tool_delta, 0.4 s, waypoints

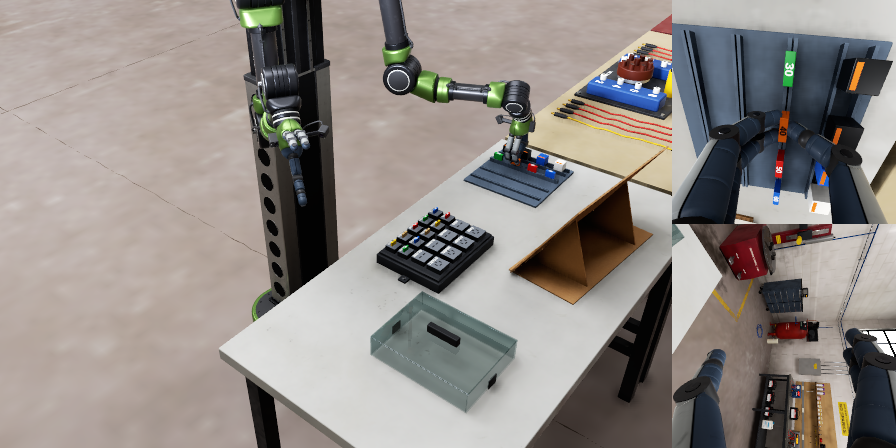R -100 707 1165, 22 17 -96, 4 -99 -17, 126, tips 0 -75 146, 12 74 147, -12 74 147. L 525 1099 1853, -6 100 -7, 66 9 75, 3, tips 0 10 144, 12 -10 146, -12 -10 146. Base. Camera 1966, -2 58 81, 100 4 0

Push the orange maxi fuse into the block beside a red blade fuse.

R500500500t500500500i500500500m500500500 L495466430500502525497t500477487i500519491m500519491 B500500500
